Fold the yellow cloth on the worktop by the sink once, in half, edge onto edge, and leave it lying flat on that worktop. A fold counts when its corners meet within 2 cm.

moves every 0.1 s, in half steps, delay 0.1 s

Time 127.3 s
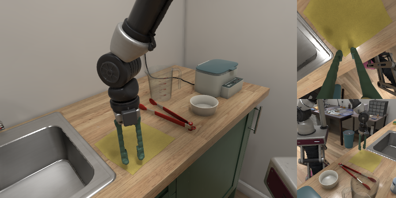C528 R483605346500600500595500533027e534470317

R498502496
hold
hold
hold
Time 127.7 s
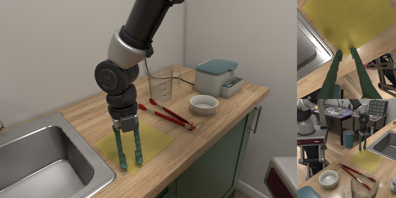C528 R482606345500600500594500533027e531472317

hold
R501498496
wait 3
R506510499
R510522500
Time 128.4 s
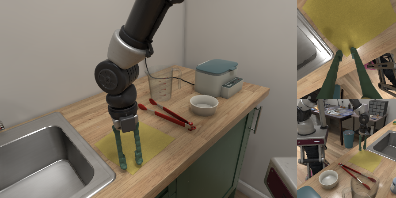C528 R482606345500600500594500533027e532472317

R508526499
R504522498
hold
R502520497
